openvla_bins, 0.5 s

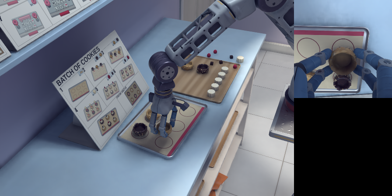R 60 104 1199, 4 80 60, -47 54 -69, 38, tips 19 -27 146, 18 27 146, -18 27 146, -18 -27 146. Camera 1743, -5 -80 -60

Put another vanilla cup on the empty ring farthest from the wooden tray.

129 152 146 128 128 128 77 128 121 129 128 138 130 128 137 130 128 118 130
